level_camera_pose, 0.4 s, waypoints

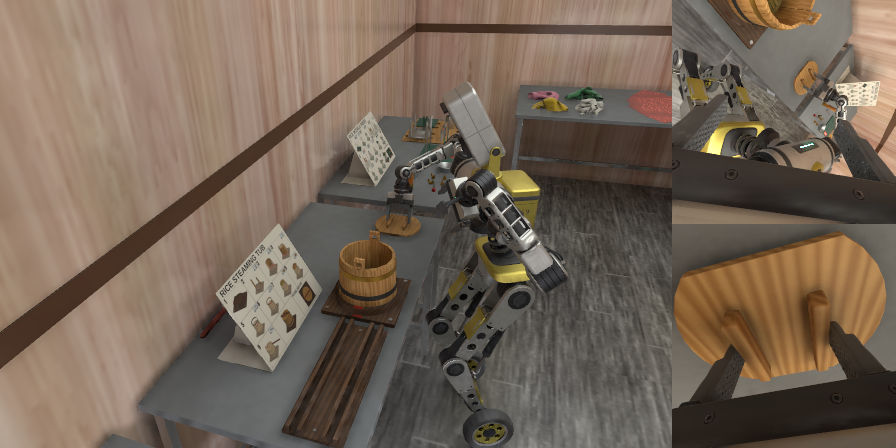R 231 1095 1934, -12 93 -35, 94 0 -33, 84. L 298 703 1284, -21 71 67, -21 -70 68, 110. Base. Camera 1117, -2 50 87, 100 4 0
R558774733488593465594500467084 L575676571479571567479430568110 B500500500

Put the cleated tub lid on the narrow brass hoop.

R558768733488593465594500467074
